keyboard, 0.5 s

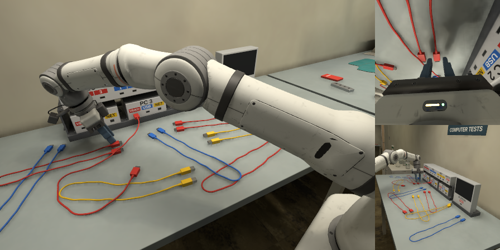R -271 375 547, 31 94 15, -43 0 90, 27. Camera 412, -2 53 85, 100 5 0

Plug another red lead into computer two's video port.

> d1 f17 e1
